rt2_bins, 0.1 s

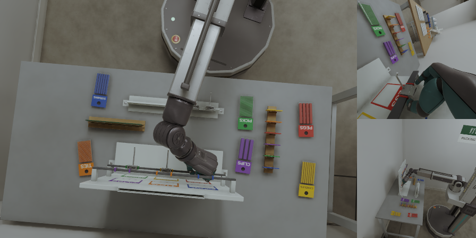R 785 141 945, 55 13 -83, -25 97 -2, 21, tips 15 19 122, 15 76 123, 7 34 81, -8 31 77, -18 32 69. Base. Camera 757 50 2066, -9 -3 -99, -34 94 0

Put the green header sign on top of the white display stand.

0 126 128 131 128 128 128 199 128 128 128 128 128 128 128 128 129 128 128 128 128 128 128 128 128 128
